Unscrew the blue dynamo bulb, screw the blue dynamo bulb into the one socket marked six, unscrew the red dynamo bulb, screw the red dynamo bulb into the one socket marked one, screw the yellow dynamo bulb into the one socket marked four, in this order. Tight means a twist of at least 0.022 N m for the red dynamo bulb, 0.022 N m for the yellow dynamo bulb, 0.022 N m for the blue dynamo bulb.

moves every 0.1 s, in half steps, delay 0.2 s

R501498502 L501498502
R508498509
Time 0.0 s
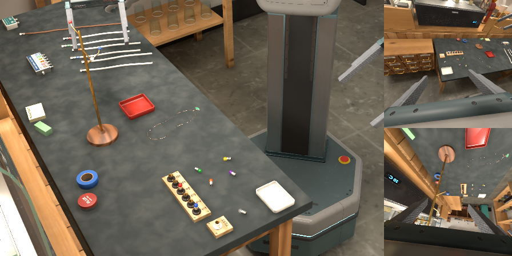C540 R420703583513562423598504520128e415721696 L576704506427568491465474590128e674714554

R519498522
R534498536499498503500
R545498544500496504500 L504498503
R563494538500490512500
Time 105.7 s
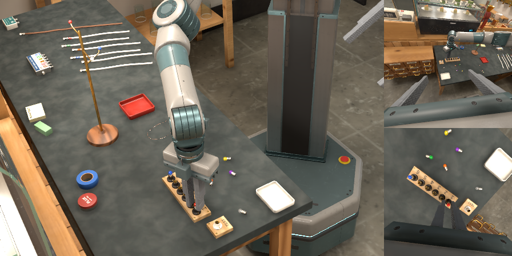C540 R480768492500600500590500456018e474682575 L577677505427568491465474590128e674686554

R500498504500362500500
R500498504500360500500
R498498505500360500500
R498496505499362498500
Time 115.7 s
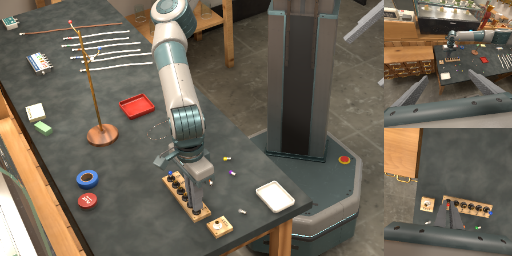C540 R480768491500600500455500589010e473680575 L577677505427568491465474590128e675686554

R497498506501640502500
R496498505498640501500
R496498505498640501500
R496498505500640500500
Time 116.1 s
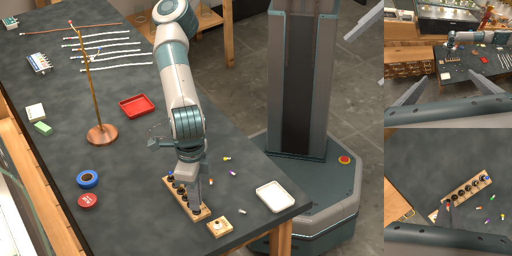C540 R480768491500600500536500593010e474680574 L577677505427568491465474590128e674686554

R496498505500640500500
R496498505500640500500
R496498505499638503500
R496498505499638503500
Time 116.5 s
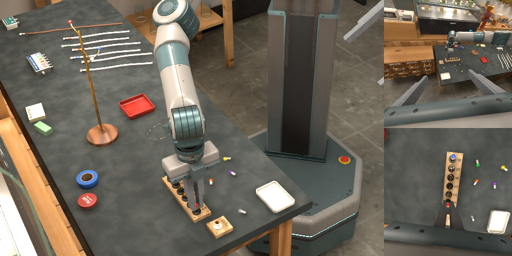C540 R480768491501600500593499536010e474681575 L577677506427568491465474590128e674686554

R496498505501640502500
R496498505500640500500
R496498505501640502500
R496498505499638503500
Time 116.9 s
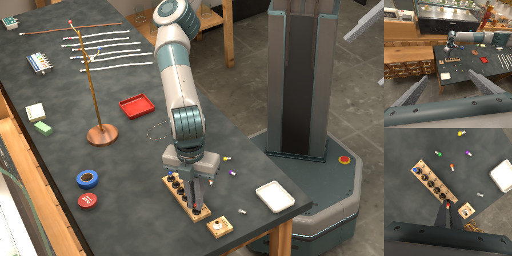C540 R481768491500600500589500455010e474682575 L577677506427568491465474590128e674686554

R496498505499640503500e515510498
R496498505499640503500
R497498506500640500500
R498498505500638500500
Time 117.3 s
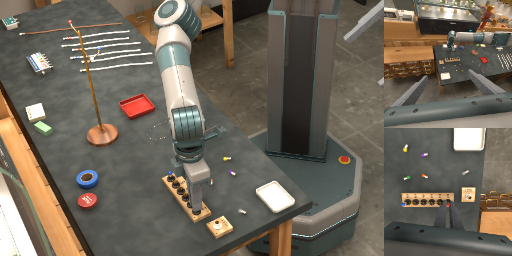C540 R480768491500600500526500403010e475683575 L577677505427568491465474590128e674686554

R498498505500632500500
R500498504500592500500
R502498503500548500500
R501498502
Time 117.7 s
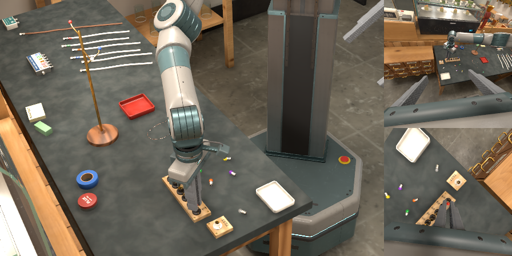C540 R480769492500600500446500416010e475684576 L577677506427568491465474590128e674686554

hold
hold
R501498502497500499516
hold
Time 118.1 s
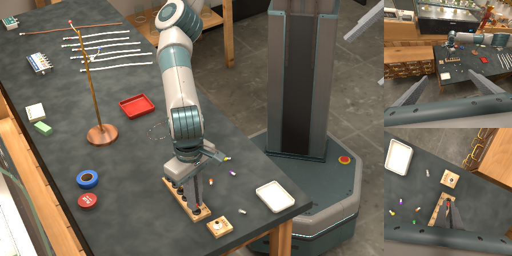C540 R480769492500600501430501429010e475684575 L577677506427568491465474590128e674686554

hold
hold
R500492504
R500478504
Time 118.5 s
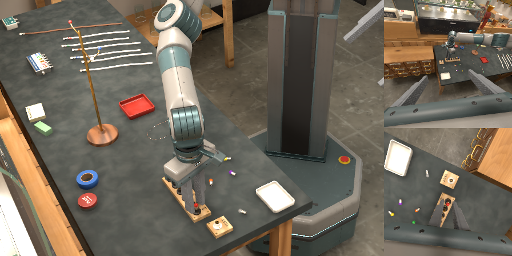C540 R480769491500600500430500429026e475685576 L577677505427568491465474590128e675686554

R499464507500496500500
R502458515500478496500
R506464524499454489500
R511476535497428483500
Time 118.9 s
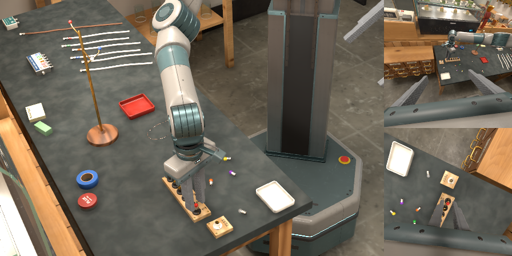C540 R480766492500600500430500429026e473684576 L577677505427568491465474590128e674686554

R513488543495412480500
R516496549493402479500
R516498549489400476500
R516496546485400477500e461522533
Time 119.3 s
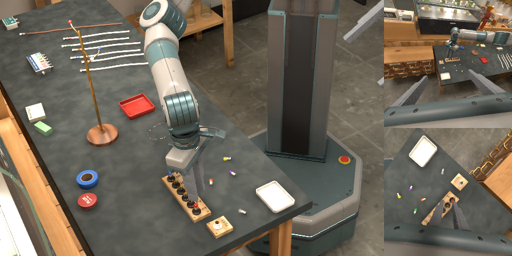C540 R482761496508600500460503408026e464686581 L577677506427568491465474590128e674686554

R516498546482400476500
R516498546477400476500
R516498546475402475500
R518498545470402475500
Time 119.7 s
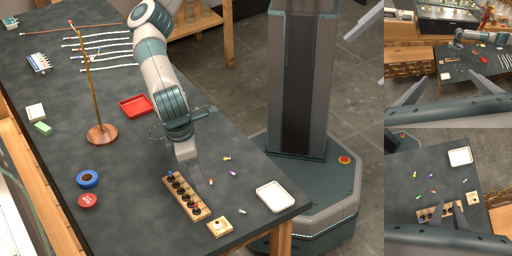C540 R485761504521598501520496402026e455689588 L577677506427568491465474590128e675686554

R518496545468404476500
R520498544464404477500
R520496544461406476500
R520498544459408475500
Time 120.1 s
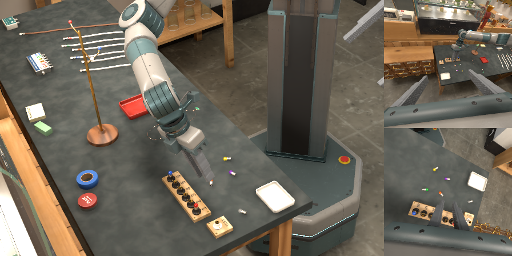C540 R488761511534594501569476432026e448693595 L577677506427568491465474590128e675686554

R520496544456408474500
R520494544451410474500
R521496546450412475500
R521498546448418476500
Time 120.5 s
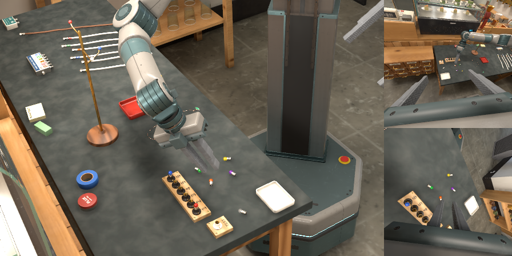C540 R492761518547589501588454487026e443696601 L577677506427568491465474590128e674686554

R522504543449424478500
R518508540449430478500
R518512540449432478500
R517516543447434479500e502536536
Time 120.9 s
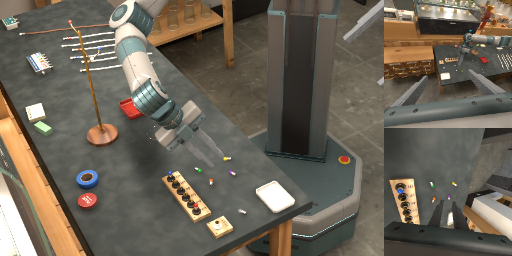C540 R495761526557582501573448544026e439700609 L577677506427568491465474590128e674686554

R517514543444436478500
R517514543443438479500
R516514541443440479500
R514514538448448481500
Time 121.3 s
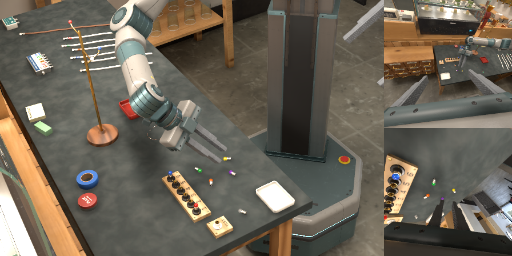C540 R498764533567575502541462583026e438706616 L577677506427568491465474590128e674686554

R512512534455456484500
R508508527465468487500
R506504519475476491500
hold
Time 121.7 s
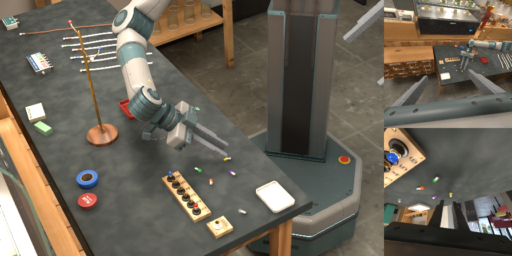C540 R501766539574567502508488599026e438711622 L577677506427568491465474590128e674686554

R501500506494494497500
hold
hold
hold
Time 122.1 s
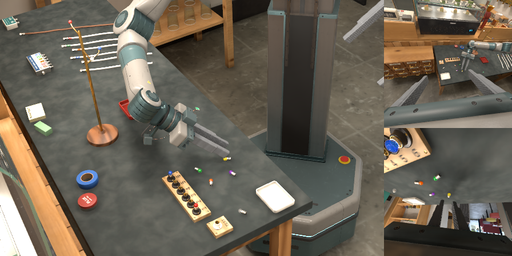C540 R502767541576564502497500600026e438712624 L577677506427568491465474590128e674686554

hold
hold
R501498502
hold
R503498501
R502498499
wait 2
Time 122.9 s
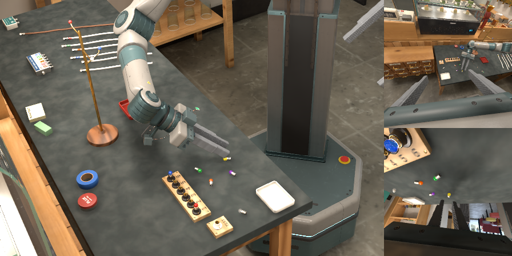C540 R502767541577564502497500600026e438712624 L577677506427568491465474590128e674686554

hold
R502510503500502500500
R502520503
R502528503
R501526502500502500500
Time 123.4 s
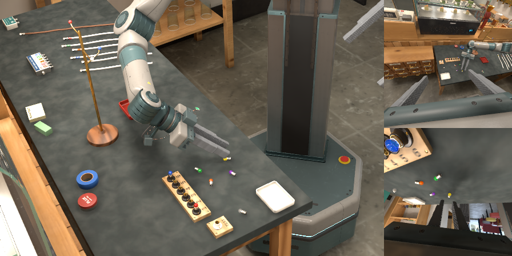C540 R502768541577564502497500600026e439712624 L577677506427568491465474590128e674686554

R501524502
R501520502
hold
hold
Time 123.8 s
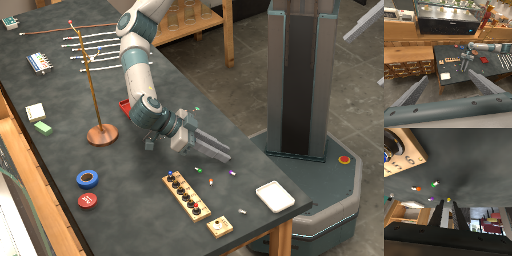C540 R502772541577564501499500600026e440714624 L577677506427568491465474590128e674686554

R499500503
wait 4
R497500504
hold
hold
hold
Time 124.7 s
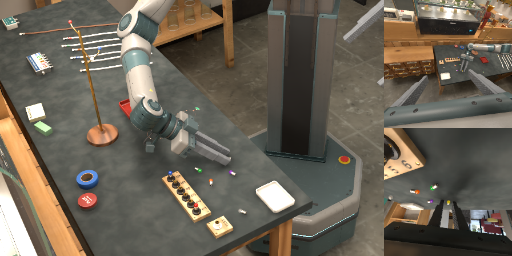C540 R502774541577564501499500600026e441715624 L577677506427568491465474590128e674686554

R499502503
hold
hold
R499500503
R499498503
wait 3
R499498503499500503497
hold
R499498503500500500497
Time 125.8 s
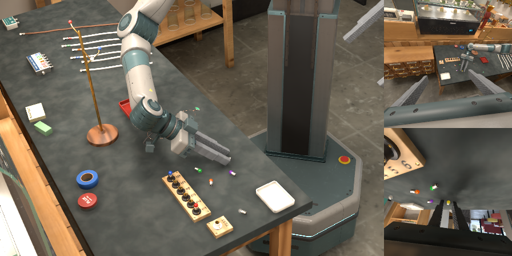C540 R502774541577564501499500600026e441715624 L577677506427568491465474590128e674686554

hold
R501498502500500500497
hold
R501498502500500500497
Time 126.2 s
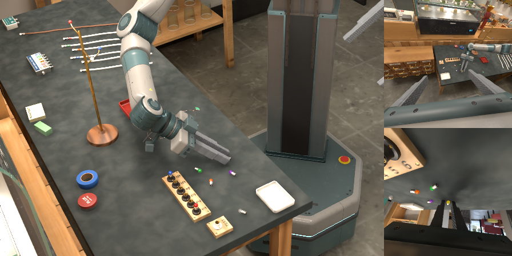C540 R502774541577564501499500600020e440714624 L577677506427568491465474590128e674686554

hold
R499498503500500500497
hold
R499498503500500500497
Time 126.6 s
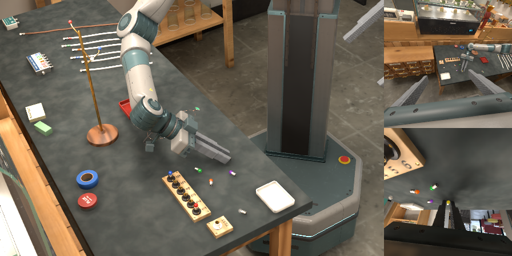C540 R502774541577564501499500600014e440714624 L577677506427568491465474590128e674686554

hold
hold
hold
R501480502
R500464500497500504500
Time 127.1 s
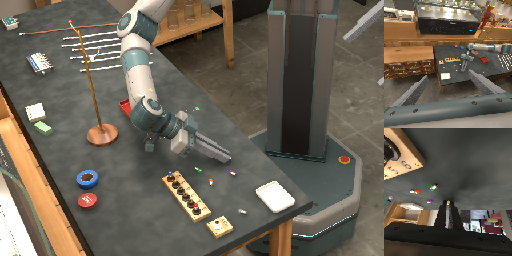C540 R502774541577564501499500600010e440714624 L577677506427568491465474590128e674686554

R492452493492498514500
R485452485485496527500
R477456479480492541500
R473460472475490550500
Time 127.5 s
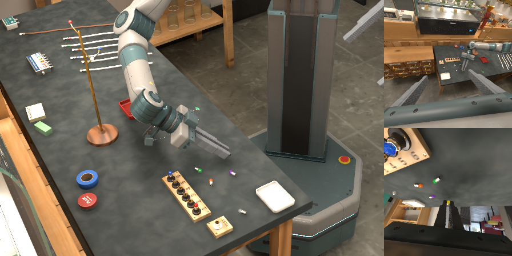C540 R502769541573568500498502600010e438713624 L577677506427568491465474590128e674686554

R469464469475488558500
R468464467476486559500
R465470467478484558500
R461478462479484560500
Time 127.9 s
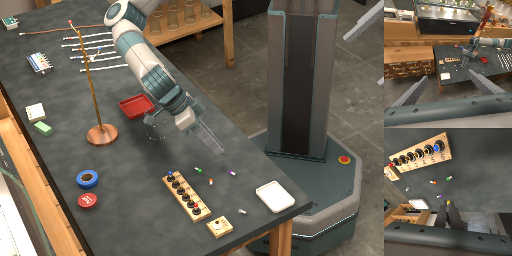C540 R497762536550586493489514598010e433705621 L577677506427568491465474590128e674686554

R456490458480484559500
R451496454481484561500
R448502451484484562500
R447502450485484563500e539486444
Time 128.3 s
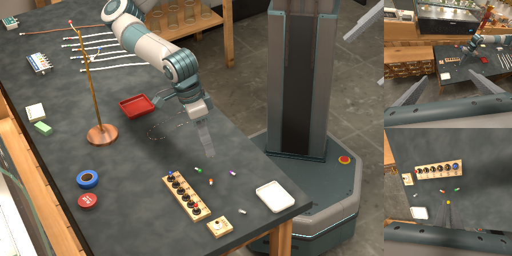C540 R490759529518597485474520594010e433697613 L577677506427568491465474590128e674686554

R447504450487486562500
R447502450487486562500
R448502451490486560500
R452502456491486558500
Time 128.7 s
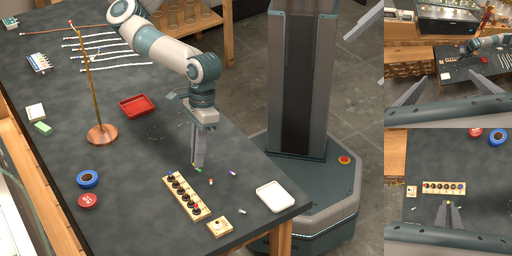C540 R480760520483596476458515590010e439694604 L577677506427568491465474590128e674686554

R459508463493490550500
R468516472496492539500e540494464
R480522484498496524500e528492473
R490524494e517492481
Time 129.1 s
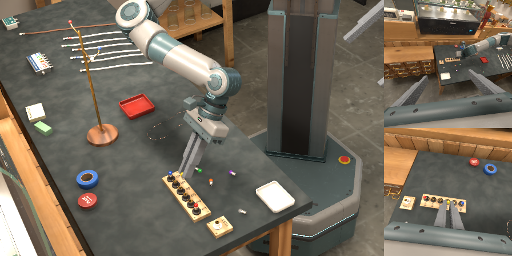C540 R472762512455584470449503586010e446692596 L577677505427568491465474590128e674686554

R496518500
hold
hold
hold
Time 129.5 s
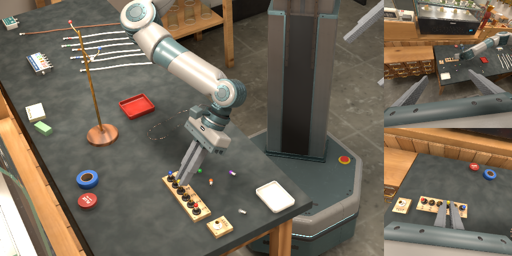C540 R471765510449580469448500585010e449691593 L577677505427568491465474590128e674686554

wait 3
R500502504
R500504504
R500506504
R499508503
R499508503
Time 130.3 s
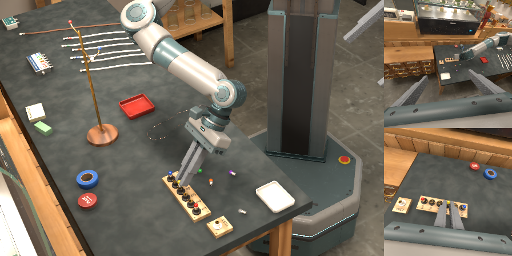C540 R471766510449580469448500585010e449691593 L577677506427568491465474590128e674686554

R499508503500502500500
R499504503500516500500e525500484
R498502501500532500500e541488466
R498502501500542500500e553482456
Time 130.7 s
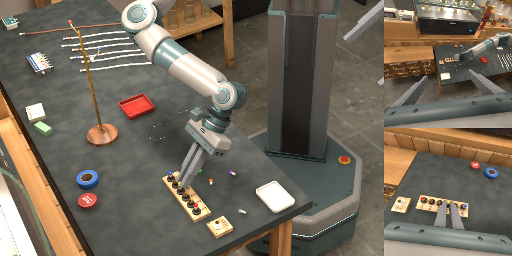C540 R471768510449580469448500585010e450692593 L577677505427568491465474590128e674686554

R498502501500546500500e558478452
R498502501500548500500
R498502501499546498500
R498502501499532498500
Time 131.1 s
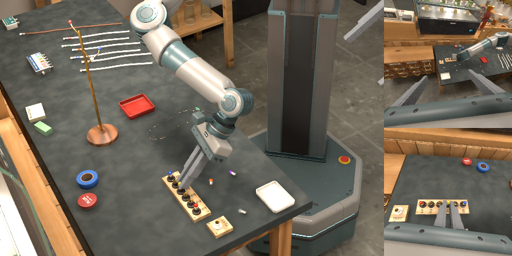C540 R471768510443580481467499594010e457689586 L577677506427568491465474590128e674686554

hold
hold
hold
hold
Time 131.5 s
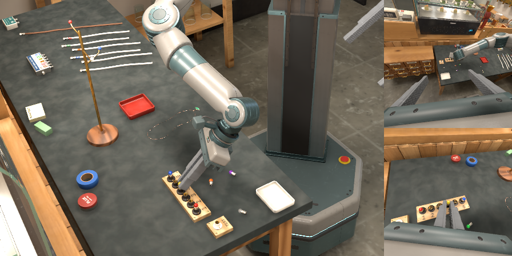C540 R471768510441580494488499599010e465689582 L577677505427568491465474590128e674686554

R499502503499500498508
hold
hold
hold
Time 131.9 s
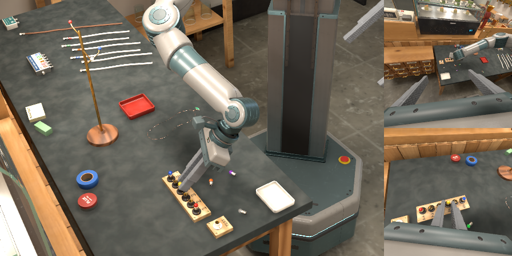C540 R471768510441580493488500599018e465689582 L577677505427568491465474590128e674686554

hold
R497496502501496493500
R497496502501490486500
R497494502504480475500
R497494504507468467500
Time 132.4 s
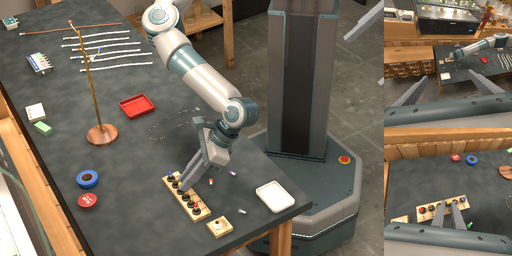C540 R471768510442581493488500599018e464689582 L577677505427568491465474590128e674686554

R495494503511456462500
R495496503514446460500
R497496502519436460500
R498496501521432463500
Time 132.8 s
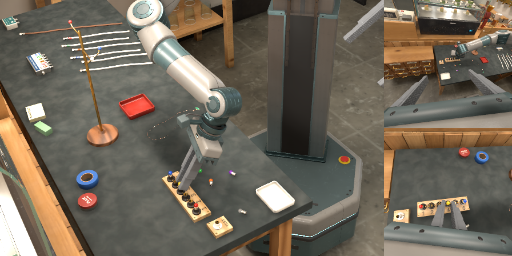C540 R471768510458590488471499596018e453686587 L577677506427568491465474590128e674686554

R498496501523430467500
R498498501523432471500
R498498501521438477500
R500498500518446483500
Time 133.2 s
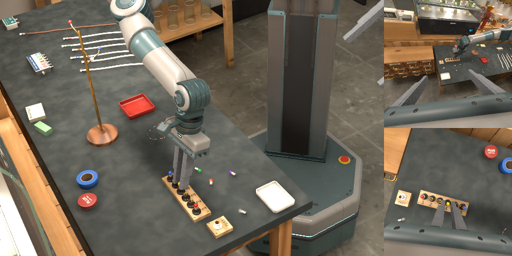C540 R470767510484598488436499577018e443682592 L577677506427568491465474590128e675686554

R501496502515460489500
R499496503509472492500
R499496503505484497500
R499498503
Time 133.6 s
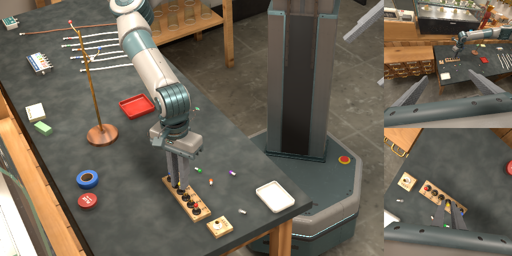C540 R470767510498600497414500552018e444680590 L577677505427568491465474590128e674686554

R499498503500498500500
hold
hold
R501500502500500500497
hold
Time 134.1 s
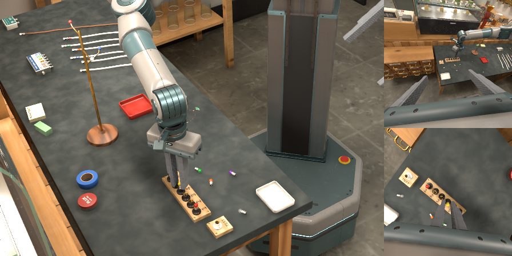C540 R470767510500600500411500546018e445680590 L577677506427568491465474590128e674686554

R501498502500500500497
hold
R499498503500500500497
hold
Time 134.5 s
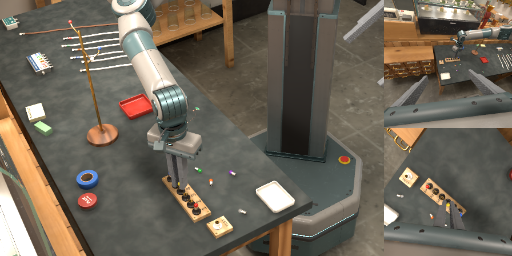C540 R470767509500600500411500546012e446680589 L577677506427568491465474590128e675686554

hold
hold
R499498503500526500497
R497498504500570500500
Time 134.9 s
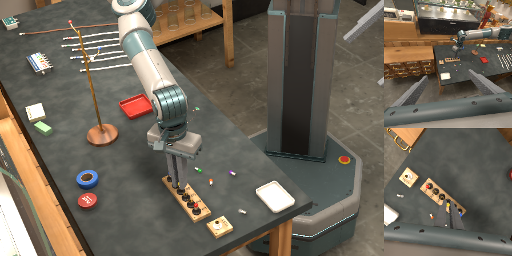C540 R470767509500600500411500545010e446680589 L577677506427568491465474590128e675686554

R497498504500610500500
R499498503500630500500
R499498503500636500500
R499498503500638500500
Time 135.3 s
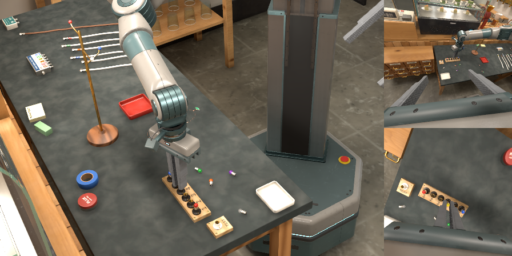C540 R470767509500600500431500572010e446681590 L577677505427568491465474590128e674686554

R499498503500638500500e514522501
R499498503500638500500
R499498503500640500500
R499500503498640501500
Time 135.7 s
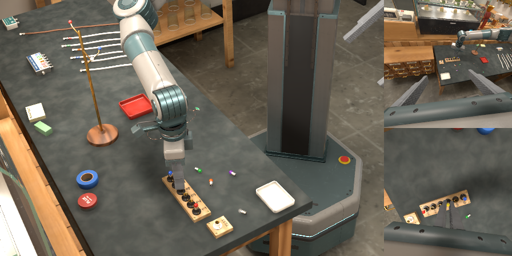C540 R470767510500600500506500600010e446683590 L577677506427568491465474590128e674686554

R499500503498640501500
R499500503500638500500
R498500501500638500500
R498500501500638500500
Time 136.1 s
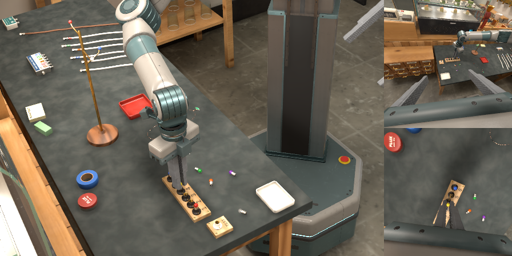C540 R470767510500600500578500562010e448687591 L577677506427568491465474590128e675686554

R498500501498638501500
R498500501498638501500
R498500501498638501500e519526501
R498500501500640500500
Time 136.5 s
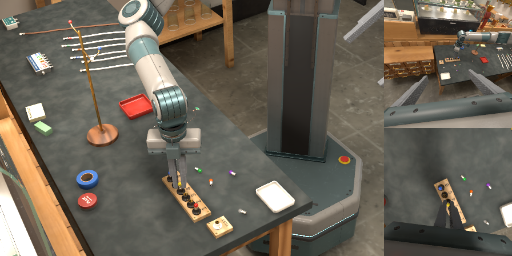C540 R470767510500600501599500484010e449690592 L577677506427568491465474590128e675686554

R498500501500640500500
R498500501500638500500
R498500501499638503500
R497500502499638503500
